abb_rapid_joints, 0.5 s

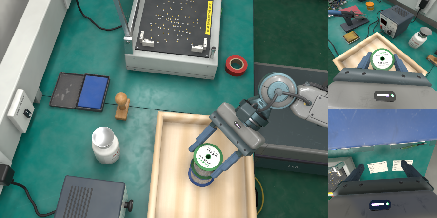R joints 48 0 67 0 -115 0, 724 -239 181, 0 0 -100, 0 -100 0, 110. L joints -16 46 115 -5 -69 71, 478 558 108, 57 56 -60, 70 -71 0, 63. Torso joints 777. Camera 550 843 808, 4 -49 -87, -99 -13 3
T_ROB_R: MoveAbsJ [47.7,0.0,67.4,0.0,-115.1,0.0], vmax, fine, tool0;
T_ROB_R: g_MoveTo 110.0;
T_ROB_L: MoveAbsJ [-16.4,46.5,114.9,-5.3,-68.9,71.4], vmax, fine, tool0;
T_ROB_L: g_MoveTo 62.7;
Set_torso [777.3];

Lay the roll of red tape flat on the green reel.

T_ROB_R: MoveAbsJ [47.7,0.0,67.3,-0.1,-115.1,0.0], vmax, fine, tool0;
T_ROB_L: MoveAbsJ [-16.5,46.6,114.9,-5.2,-68.7,71.6], vmax, fine, tool0;
T_ROB_L: g_MoveTo 91.6;
